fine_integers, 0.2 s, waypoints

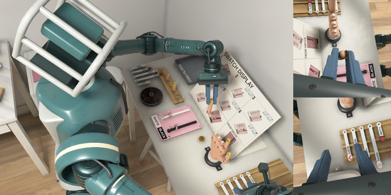R 535 -251 973, -12 52 -84, 98 22 0, 44. L 503 81 1051, -5 -56 -82, -100 10 -1, 15. Base. Camera 147 -567 1930, 9 62 -78, 99 -14 0
53494,-25119,97268,-16641,-20718,-4787,4363,50274,8113,105136,17744,-19622,5580,1496,0,0,0

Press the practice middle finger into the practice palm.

53494,-25122,97266,-16638,-20711,-4794,4363,51542,2978,106135,17714,-19670,5650,0,-15,9,1
